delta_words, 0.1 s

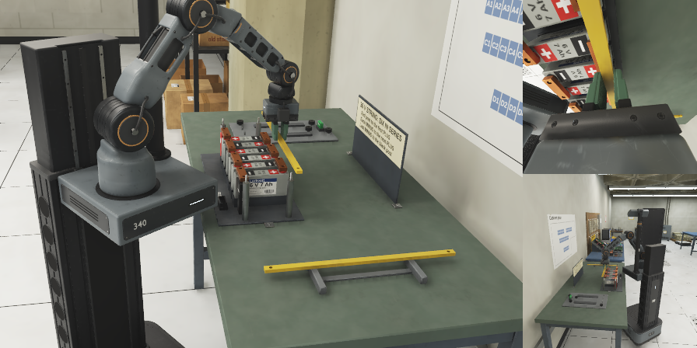R 75 575 1506, 0 100 0, 98 0 19, 15. Base. Camera 739, 2 42 91, 100 -4 0

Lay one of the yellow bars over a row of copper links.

R right 1 near 1 tipaway 0 close 15 B489500504
